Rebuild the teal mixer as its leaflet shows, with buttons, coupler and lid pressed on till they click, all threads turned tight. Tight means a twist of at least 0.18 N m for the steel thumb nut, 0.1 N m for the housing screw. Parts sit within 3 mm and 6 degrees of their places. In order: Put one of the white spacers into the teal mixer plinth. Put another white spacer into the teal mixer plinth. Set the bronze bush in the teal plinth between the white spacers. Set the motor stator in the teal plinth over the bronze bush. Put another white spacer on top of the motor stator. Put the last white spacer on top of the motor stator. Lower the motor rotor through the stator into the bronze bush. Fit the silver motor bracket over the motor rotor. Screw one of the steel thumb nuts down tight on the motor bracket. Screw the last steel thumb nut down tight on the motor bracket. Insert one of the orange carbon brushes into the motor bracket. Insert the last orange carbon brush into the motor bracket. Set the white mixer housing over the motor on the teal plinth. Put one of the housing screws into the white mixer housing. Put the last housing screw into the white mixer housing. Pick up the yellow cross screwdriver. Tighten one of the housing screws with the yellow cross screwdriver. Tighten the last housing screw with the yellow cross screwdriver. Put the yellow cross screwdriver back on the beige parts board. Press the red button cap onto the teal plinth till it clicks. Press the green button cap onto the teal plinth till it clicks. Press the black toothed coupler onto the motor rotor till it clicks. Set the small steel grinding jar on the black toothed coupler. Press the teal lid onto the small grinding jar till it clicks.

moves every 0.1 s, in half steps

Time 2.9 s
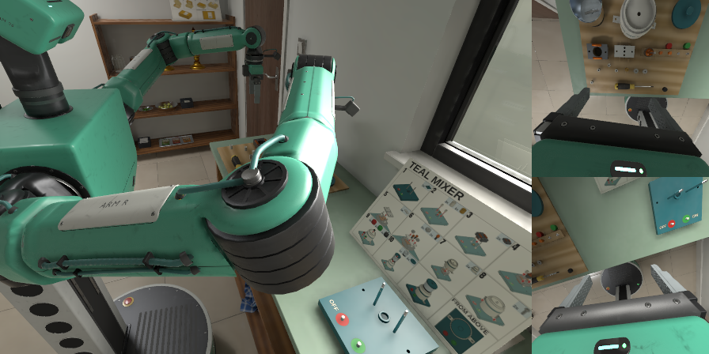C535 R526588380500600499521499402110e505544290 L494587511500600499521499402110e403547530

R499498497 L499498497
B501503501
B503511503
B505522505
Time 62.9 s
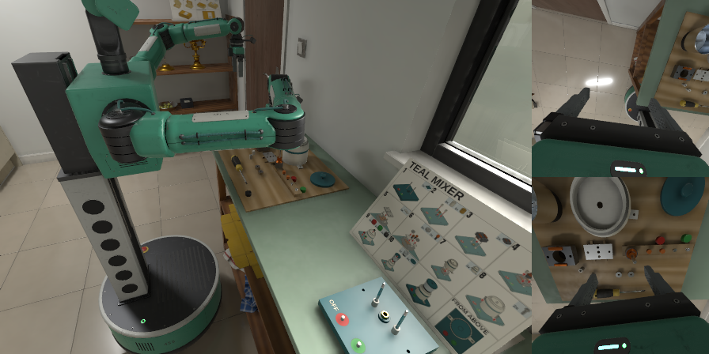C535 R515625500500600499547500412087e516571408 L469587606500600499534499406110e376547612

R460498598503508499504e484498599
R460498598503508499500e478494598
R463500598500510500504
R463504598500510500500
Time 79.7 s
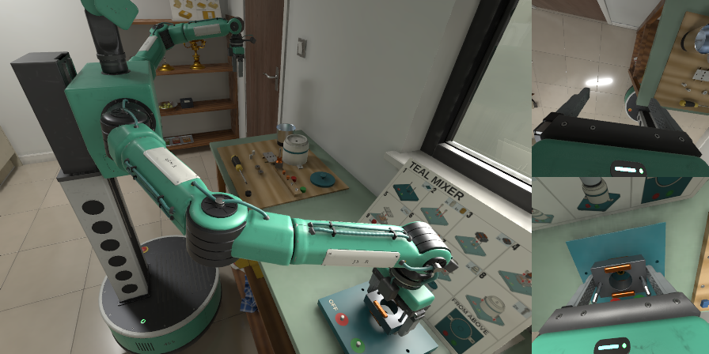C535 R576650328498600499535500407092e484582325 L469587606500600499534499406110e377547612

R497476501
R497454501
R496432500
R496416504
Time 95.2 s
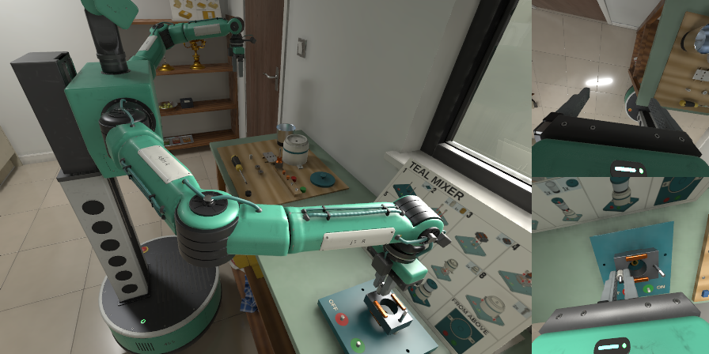C535 R573641336499600499536500407013e482579323 L469587606500600499534499406110e377547612

hold
R497500501
hold
hold
R497498501500500500508
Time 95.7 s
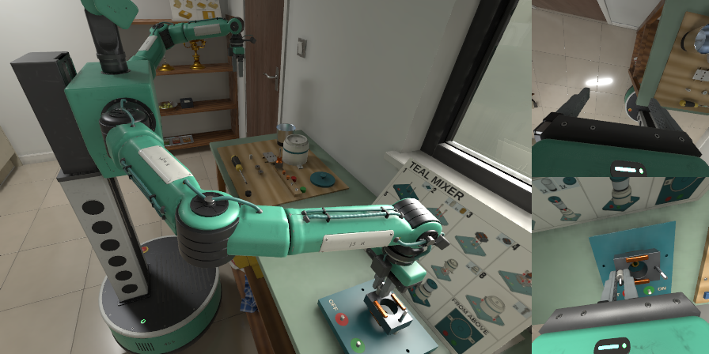C535 R573642336499600499536500407013e482579323 L469587606500600499534499406110e377547612

hold
hold
hold
R498484499
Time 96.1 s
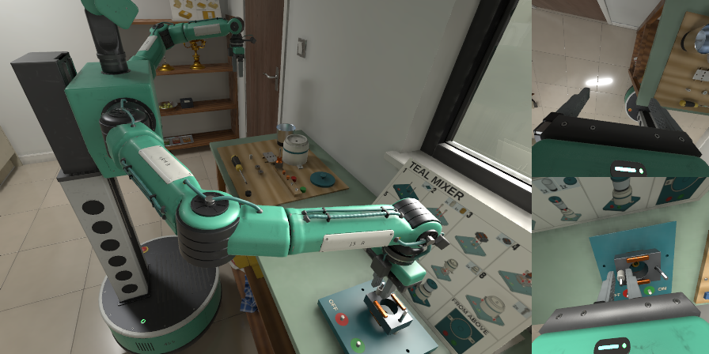C535 R573642336499600499536500407021e482579323 L469587606500600499534499406110e377547612

R498464499
R496442504
R492424512
R485426530
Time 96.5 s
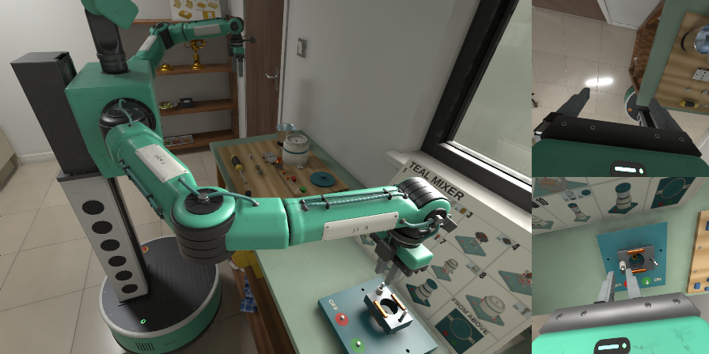C535 R573629338499600499536500407021e481576322 L469587606500600499534499406110e376547612

R471448559
R460474581
R456494590e493496496
R453508595e498498499
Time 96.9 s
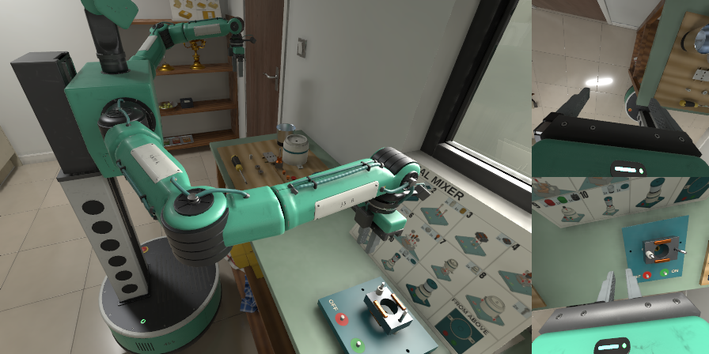C535 R564624356500600499536499407021e479575320 L469587606500600499534499406110e377547612

R453512595e503500504
R452512597e508502506
R454510598e514502512
R454510598e519502516
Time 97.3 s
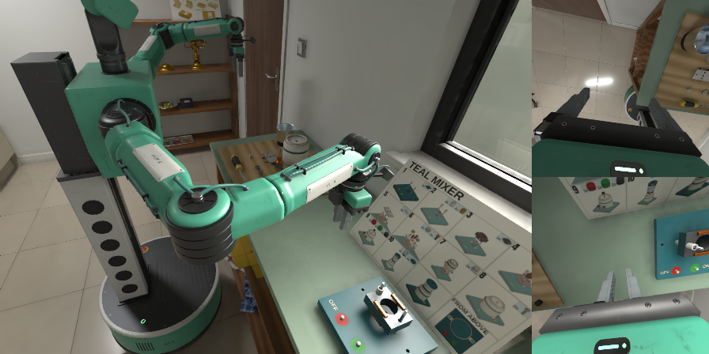C535 R554627377500600499536499407021e480575321 L469587606500600499534499406110e377547612

R452512597e521502517
R453512595e528502525
R453512595e532502529
R455512596e535502533
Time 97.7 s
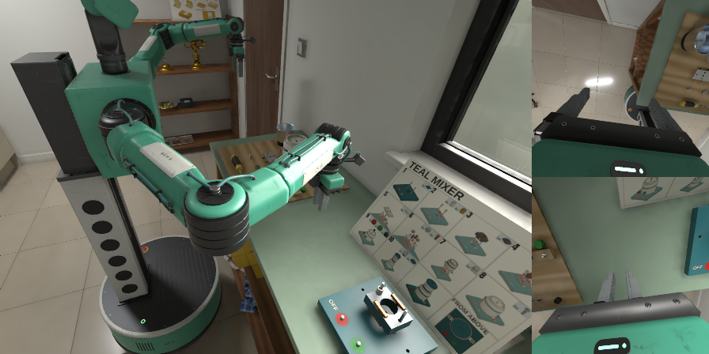C535 R544630399500600499536499407021e485576326 L469587606500600499534499406110e377547612

R453510595
R453510595
R453510595
R453512595
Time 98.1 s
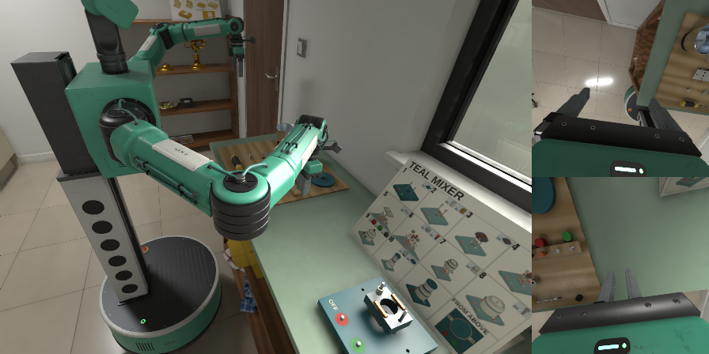C535 R534633420500600499536499407021e494577335 L469587606500600499534499406110e377547612

R453512595e547500559
R455510596
R454508593
R454510593501500498503
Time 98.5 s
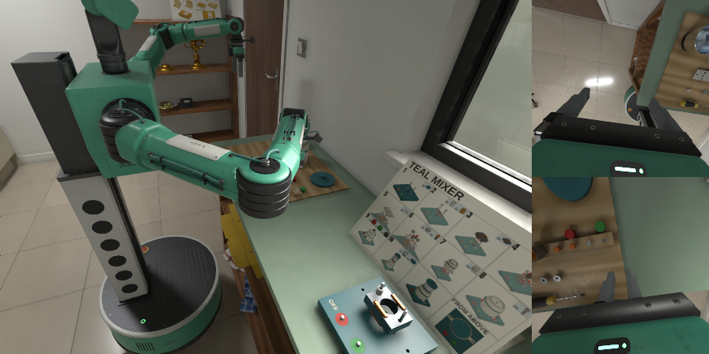C535 R524636441500600499536499407021e503577349 L469587606500600499534499406110e377547612

R454512593e540506578
R453512595e538504586
R453510595e534506588
R453510595e530510593
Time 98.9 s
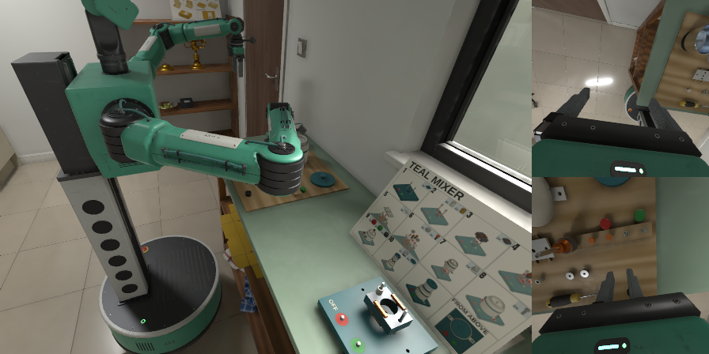C535 R514639462500600499536499407024e512578367 L469588606500600499534499406110e376547612

R454510593e524512595
R452510592e519510601
R452512592e514510603
R454512593e508510600
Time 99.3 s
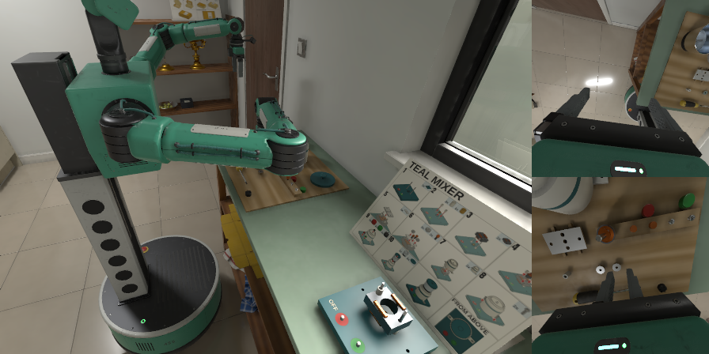C535 R504641484500600499536499407024e516580390 L469588606500600499534499406110e376547612

R455510591
R452510592
R452510592502502501500
R456512588
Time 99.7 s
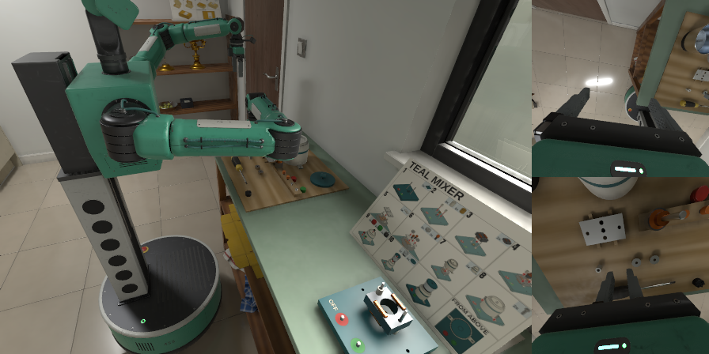C535 R494644505500600499535499406024e516583412 L469587606500600499534499406110e376547612

R461516579e482510585
R470522556
R485528526
R496524504
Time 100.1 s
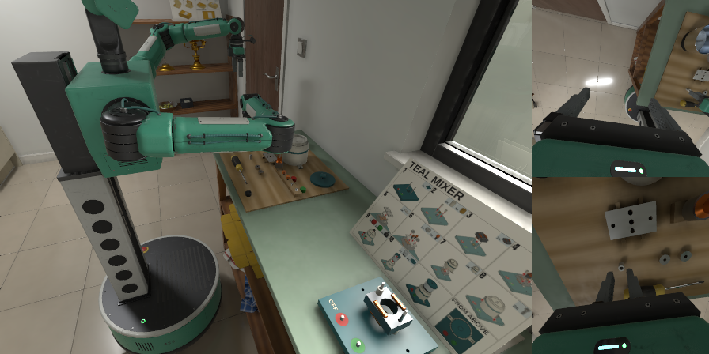C535 R489650515500600499535499406024e513586426 L469588606500600499534499406110e377547612

hold
hold
R499498497
hold
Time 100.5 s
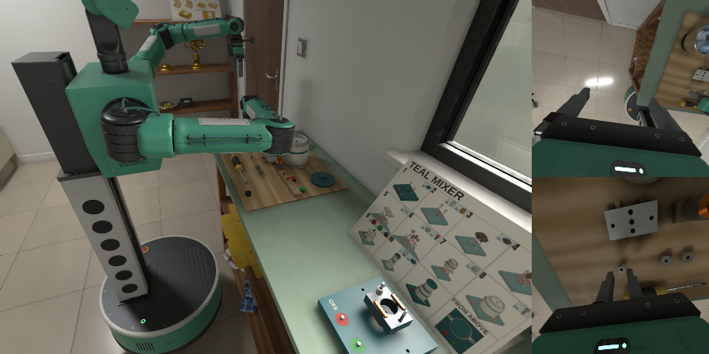C535 R489650515500600500535500406024e513587426 L469587606500600499534499406110e376547612

hold
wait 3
R500498496
R501498494
hold
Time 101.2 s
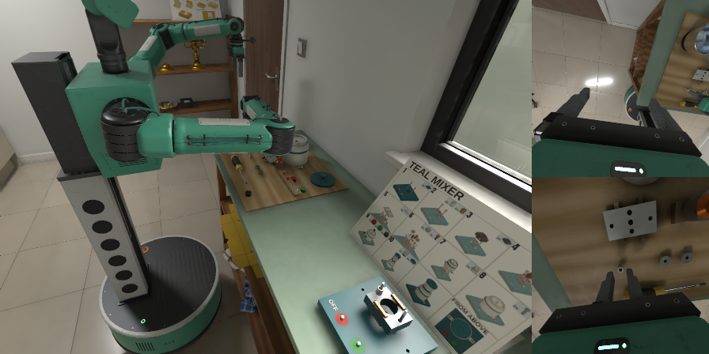C535 R490650515500600500535500406024e513587425 L469587606500600499534499406110e376547612

hold
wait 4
R499516497
R497534496
R496538498
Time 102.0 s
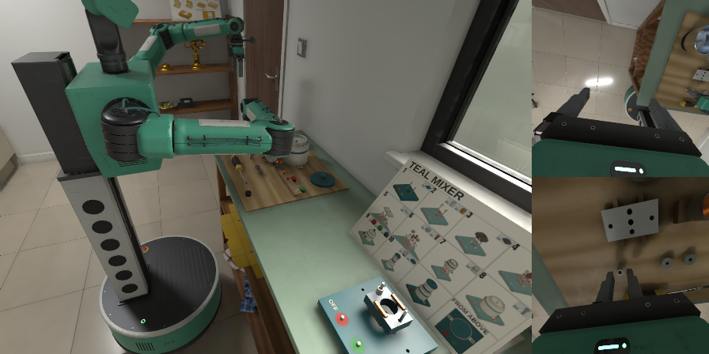C535 R489654515500600500535500406024e513589425 L469587606500600499534499406110e377547612

R498530499
R499516497
hold
hold
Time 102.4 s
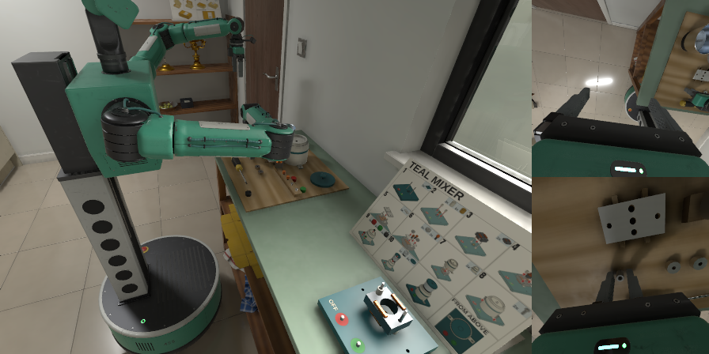C535 R489659515500600500535500406024e512592425 L469587606500600499534499406110e377547612

R499498497501498498486
hold
R498498499500500500500
hold
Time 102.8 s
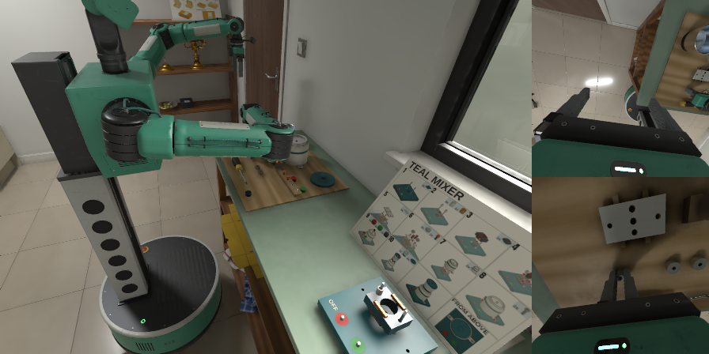C535 R489659515500600500536500407013e512592425 L469587606500600499534499406110e376547612

R499496497
R499482497
R499466497
R497462496
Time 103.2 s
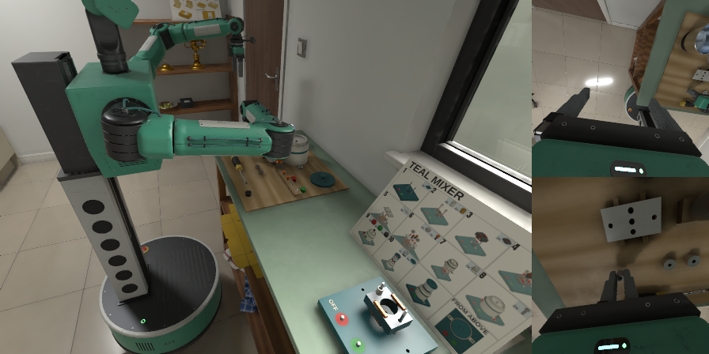C535 R489654515500600500536500407013e512590425 L469587606500600499534499406110e377547612

R498468499e503482499
R499484497e501488503
R499494497e500498500
Re500500500
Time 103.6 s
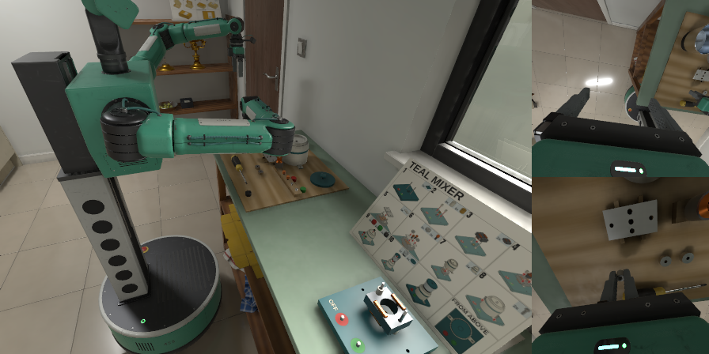C535 R489651515500600500536500407013e513588425 L469587606500600499534499406110e377547612

hold
hold
hold
R511492474
R524484447
